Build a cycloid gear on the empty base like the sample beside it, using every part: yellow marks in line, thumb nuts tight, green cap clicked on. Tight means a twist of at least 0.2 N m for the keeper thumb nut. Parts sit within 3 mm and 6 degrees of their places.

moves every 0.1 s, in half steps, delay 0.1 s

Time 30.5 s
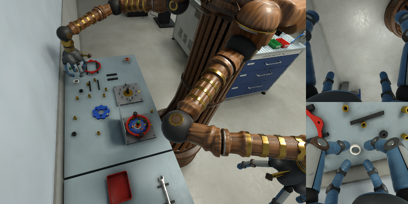C550 R384703475502600500430501428050t500465679i535500679m500535679r465500679e445622558 L627663295500600500415500552195t500610679i610500679m500390679r390500679e532619325

R485526506
R498508500
hold
hold
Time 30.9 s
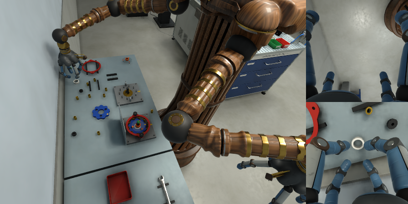C550 R378708476501600500430500428050t500465679i535500679m500535679r465500679e445623555 L627663295500600500415500552195t500610679i610500679m500390679r390500679e532619325

hold
hold
hold
R504498499
hold
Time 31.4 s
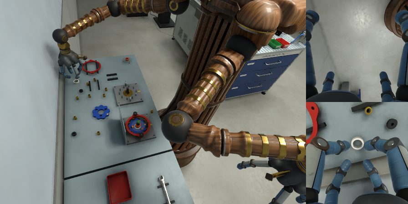C550 R378709476500600500430500428050t500465679i535500679m500535679r465500679e445624555 L627663295500600500415500552195t500610679i610500679m500390679r390500679e532619325

hold
hold
R502522500
R500544500
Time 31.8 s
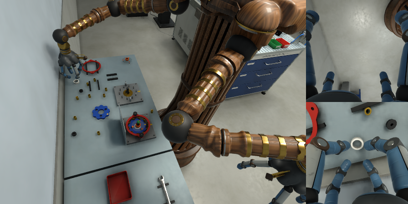C550 R378708476500600500430500428050t500465679i535500679m500535679r465500679e445624555 L627663295500600500415500552195t500610679i610500679m500390679r390500679e532619325

R500554498
R500550500
R502542500e500514486
R502530500e500510488
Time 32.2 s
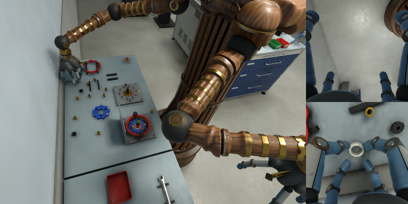C550 R378719475501600500430500428050t500465679i535500679m500535679r465500679e446630553 L627663295500600500415500552195t500610679i610500679m500390679r390500679e532619325

R502514502
hold
R502498500
hold
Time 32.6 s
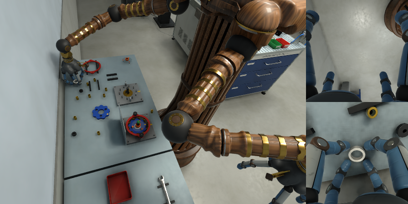C550 R378724475500600500430500428050t500465679i535500679m500535679r465500679e446631552 L627663295500600500415500552195t500610679i610500679m500390679r390500679e532619325

Rt500503500i497500500m500497500r503500500
Rt500505500i495500500m500495500r505500500
Rt500505500
Rt500505500i495500500m500495500r505500500
Rt500505500i495500500m500495500r505500500
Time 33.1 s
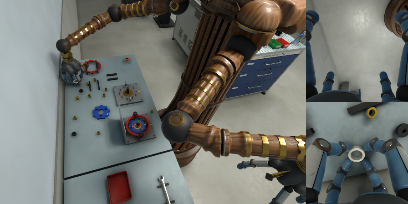C550 R378724475500600500430500428042t500470679i531500679m500531679r469500679e446631552 L627663295500600500415500552195t500610679i610500679m500390679r390500679e532619325

Rt500505500i495500500m500495500r505500500
R502498502500502502500t500501500i499500500m500499500r501500500
Rt500505497i492500496m500492496r508500496
R502496500t500510494i485500492m500484492r515500492
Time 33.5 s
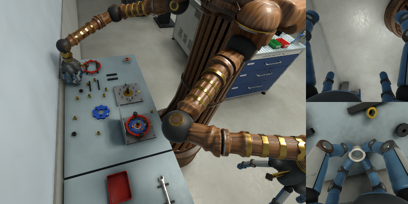C550 R378723475500600500430500429036t500473680i528500680m500529680r472500680e446631552 L627663295500600500415500552195t500610679i610500679m500390679r390500679e532619325

R502480500t500514492i481500489m500480489r520500489
R508456499t500513493i482501490r519499490
R529434496t500512494i482501491m499481490r518499491
R554426492e500470526
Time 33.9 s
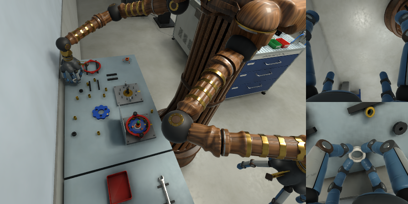C550 R378719475499600500430499429033t500474678i527499678m501527678r474501678e446629554 L627663295500600500415500552195t500610679i610500679m500390679r390500679e532619325

R585432482500500498500e504476529
R611448476e510490530
R625468472e513504524
R629482472e514514516
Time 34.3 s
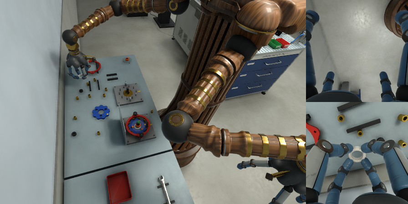C550 R395705471499600499430499429033t500474678i527500678m500527678r474501678e448625562 L627663295500600500415500552195t500610679i610500679m500390679r390500679e532619325

R632492471e511518508
R632498471e510522501
R634502471500498498500e507526493
R634502471e504528486
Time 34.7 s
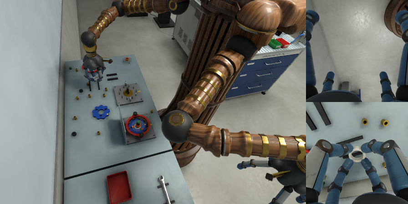C550 R423702464499600500430499429033t500474678i527500678m500527678r474501678e451628566 L627663295500600500415500552195t500610679i610500679m500390679r390500679e532619325

R634500471e501530478
R631500473e498530471
R623500473
R613500474501498496500
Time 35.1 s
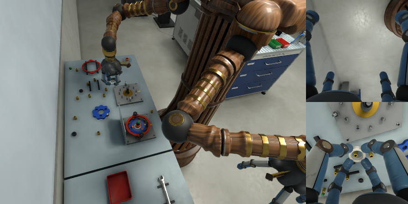C550 R452703458498600500430498429033t500474678i527500678m500527678r474501678e452634562 L627663295500600500415500552195t500610679i610500679m500390679r390500679e532619325

R592500481
R567500487
R535500495
hold
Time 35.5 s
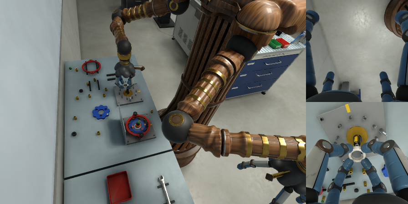C550 R472703453499600500430499428033t500474678i527500678m500527678r474501678e452640555 L627663294500600500415500552195t500610679i610500679m500390679r390500679e532619325

hold
hold
hold
hold
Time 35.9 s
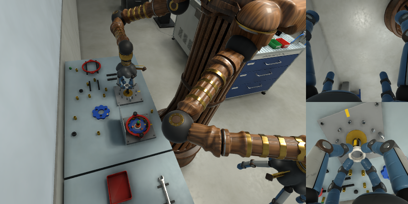C550 R473703453500600500431500428033t500474678i527500678m500527678r474501678e452641554 L627663295500600500415500552195t500610679i610500679m500390679r390500679e532619325

hold
Rm498481490r518498491
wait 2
R505514505497500506500
R509530505497500510500
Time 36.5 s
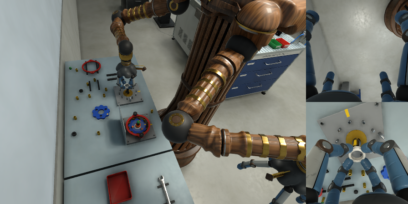C550 R473703453500600500431500428033t500474678i526500678m500527678r473500678e452641554 L627663295500600500415500552195t500610679i610500679m500390679r390500679e532619325

R509540505496500512500
R507542505496500514500
R504538503496500514500e506508503
R504530503496500512500
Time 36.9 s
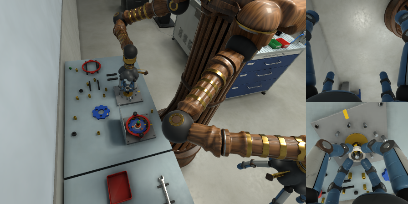C550 R474711453492600497431492428033t500474678i526500678m500527678r473500678e454644556 L627663295500600500415500552195t500610679i610500679m500390679r390500679e532619325

R502520502
R502512502
R500506502
R496502501
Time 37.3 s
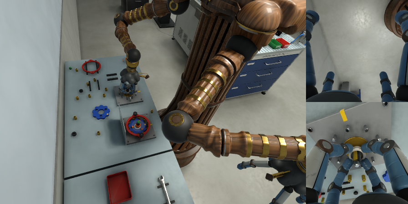C550 R474716453487599496431488428033t500474678i526500678m500527678r473500678e455645556 L627663294500600500415500552195t500610679i610500679m500390679r390500679e532619325

R494500499
R494500499
R492502501501500494500
R492502501504500486500i483502492m499483492r518500491
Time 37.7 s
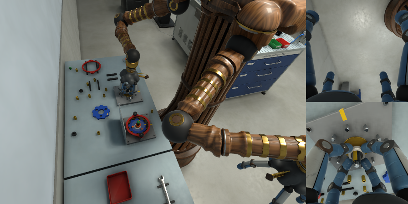C550 R474717453487599496431488428033t500473678i527499678m500526678r473499678e455645556 L627663295500600500415500552195t500610679i610500679m500390679r390500679e532619325

R492502499504500484500
R494502499504500484500
R496502501503500490500
R500504502
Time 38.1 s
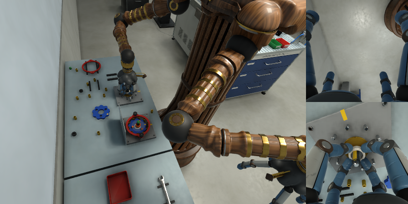C550 R473717453499600499431498428033t500473678i527499678m500526678r474500678e455645556 L627663294500600500415500552195t500610679i610500679m500390679r390500679e532619325

hold
hold
hold
R500502502t500507497i491501496m499491496r509500496
R500506502500502500500t500501500i499500500m500499500r501500500
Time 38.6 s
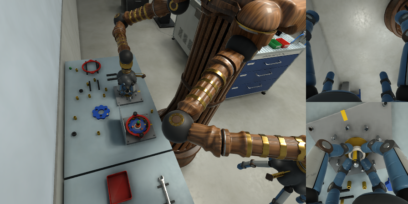C550 R473718453500600500431500428033t500473678i527499678m500526678r474500678e455645555 L627663295500600500415500552195t500610679i610500679m500390679r390500679e532619325

Rt500499500i501500500m500501500r499500500
Rt500498500i501500500m500501500r499500500
Rt500498499i502500499m500502499r498500499
R502498502t500498499i502500499m500503499r497500499
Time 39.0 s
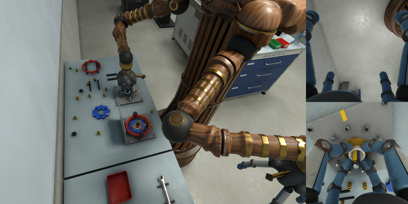C550 R473719453500600500430500429037t500471679i529499679m500528679r472500679e455646555 L627663294500600500415500552195t500610679i610500679m500390679r390500679e532619325

R502496502t500495500i506501500m500506500r494500500
R502492502i505501501
R502480502
R502470502
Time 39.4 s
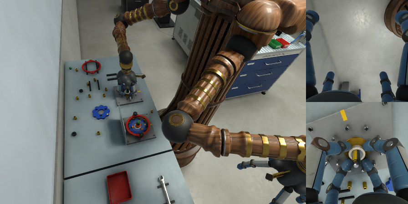C550 R473718453500600500430500429047t500466679i533500678m500533678r467500678e455645555 L627663294500600500415500552195t500610679i610500679m500390679r390500679e532619325

R502476502
hold
hold
hold
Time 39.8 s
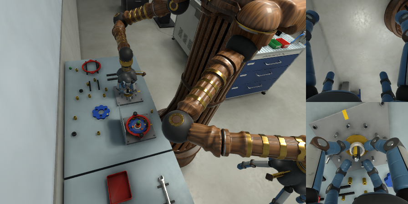C550 R473714453500600500430500428049t500466679i534500679m500534679r466500679e454644555 L627663295500600500415500552195t500610679i610500679m500390679r390500679e532619325

R500472500500492500500t500494500i506500500m500506500r494500500e485478494
R495444495500478500500t500489500i511500500m500511500r489500500
R479430477500460500500t500484500i516500500m500516500r484500500
R462432458500444500500t500483500i518500500m500518500r482500500
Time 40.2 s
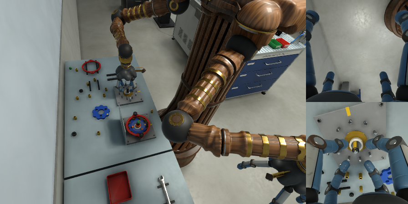C550 R472706452500600500439500421064t500457679i541500679m500541679r459500679e451640554 L627663295500600500415500552195t500610679i610500679m500390679r390500679e532619325

R444456439500430500500t500483500i519500500m500519500r482500500
R432484425500422500500t500483500i518500500m500519500r482500500
R429496421500418500500t500488500i513500500r487500500e460444425
R430498423498418500500r492500500
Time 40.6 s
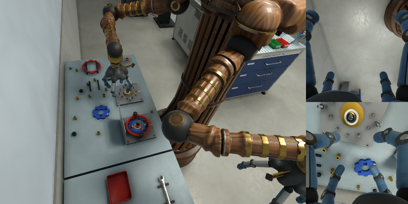C550 R459698437500600500489500401109t500435679i563500679m500564679r437500679e441626542 L627663294500600500415500552195t500610679i610500679m500390679r390500679e532619325

R430498425498420500500
R430498427498420502500
R433508430498426502500e486472429
R437524434498436502500e492486430
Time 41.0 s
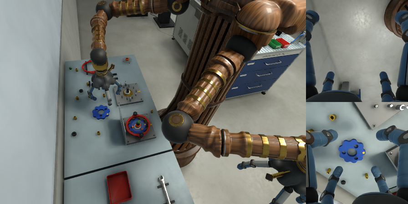C550 R443698420501600501549500413117t500432679i568500679m500568679r432500679e435617525 L627663294500600500415500552195t500610679i610500679m500390679r390500679e532619325

R453538451498452502500e500506447
R473548476498468502500e504518470
R491540495497482504500
hold
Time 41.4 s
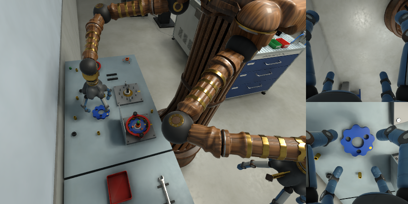C550 R434707411501600501575500434117t500432679i568500679m500568679r432500679e434616514 L627663294500600500415500552195t500610679i610500679m500390679r390500679e532619325

hold
hold
R501504504
R499524504
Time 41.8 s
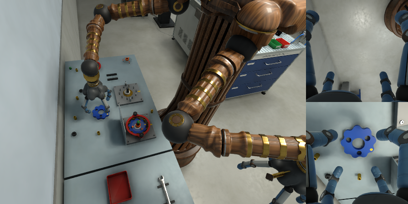C550 R435708411500600500576500435117t500432679i568500679m500568679r432500679e434617514 L627663294500600500415500552195t500610679i610500679m500390679r390500679e532619325

R499544504
R502552502
R502552502
R502544502e507522491
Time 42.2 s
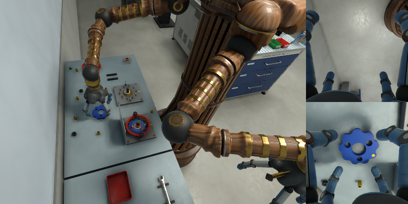C550 R435717411500600500576500435117t500432679i568500679m500568679r432500679e436622513 L627663294500600500415500552195t500610679i610500679m500390679r390500679e532619325

R501532504e505516493
R501516504e503510494
Re501504496
hold
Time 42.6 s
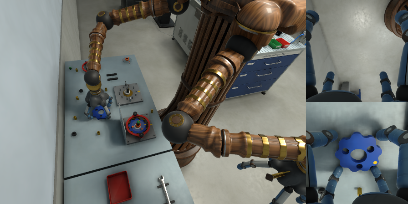C550 R435724411500600500576500435117t500432679i568500679m500568679r432500679e437626512 L627663294500600500415500552195t500610679i610500679m500390679r390500679e532619325

hold
Rt500503500i497500500m500497500r503500500
Rt500505500i495500500m500495500r505500500
Rt500505500i495500500
Rt500505500i495500500m500495500r505500500
R502500502500502500500t500505500i495500500m500495500r505500500
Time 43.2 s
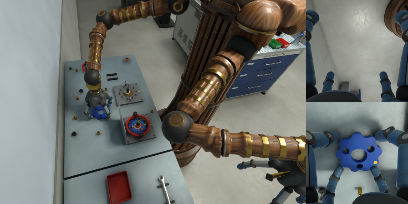C550 R434723411499600500576500435109t500436679i565500679m500564679r436500679e437626512 L627663294500600500415500552195t500610679i610500679m500390679r390500679e532619325

Rt500505500i499500500m500495500r505500500
Rt500505500m499500500r500501500
Rt500501500i498501500m500499500r502500500
R500498502500502500500t500507498i488501498m500489498r511500498
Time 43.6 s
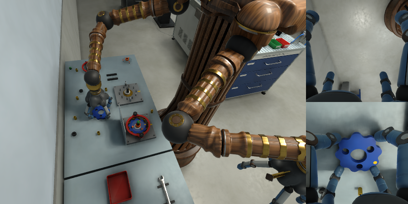C550 R435724411500600500575500434101t500441679i564500679m500562679r437500679e437626512 L627663294500600500415500552195t500610679i610500679m500390679r390500679e532619325

R500496502t500513496i478500495m500479495r521500495
R502482502500498500500t500517495i473500493m500473493r527500493
R503462505498496500500
R508440511498490500500
